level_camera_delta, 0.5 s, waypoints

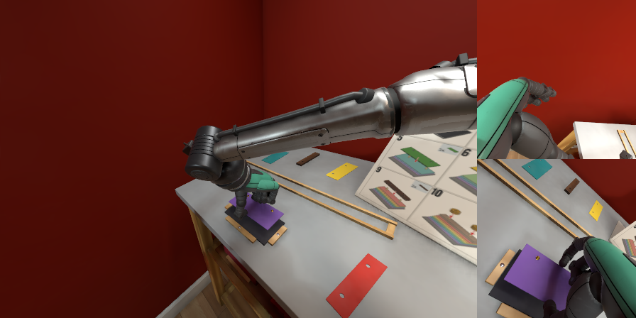R 14 289 294, 0 100 1, 74 -1 68, 34, tips 15 14 111, 16 80 112, 6 45 63, -10 43 56, -22 42 51. L -303 -13 146, 55 57 62, 79 -9 -61, 96, tips 15 12 123, 21 -106 124, 4 -106 125, -13 -107 122, -28 -104 102. Base. Head 14 6. Camera 320, -4 46 89, 100 9 0

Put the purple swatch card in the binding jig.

R502503500500500500485t500507499i501492499m500500500r500500500l500500500 L500500500 B500500500
